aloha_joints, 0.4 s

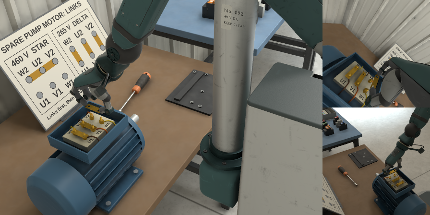R joints -90 42 107 -6 -1, 44 582 230, 1 0 -100, -1 100 0, 26, tips 16 18 107, 17 75 108, 6 44 65. Torso joints 774. Base. Camera -487 -16 868, 62 46 -64, 55 -83 -6
[-1.573, 0.734, 1.873, -0.113, -0.011, 0.27, 0.016, 0.018, 0.107, 0.017, 0.075, 0.108, 0.006, 0.044, 0.065, 0.774, 0.000, 0.000, 0.000]

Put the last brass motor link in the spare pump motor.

[-1.576, 0.755, 1.879, -0.141, -0.008, 0.12, 0.016, 0.023, 0.106, 0.017, 0.070, 0.107, 0.006, 0.044, 0.065, 0.774, 0.000, 0.000, 0.000]
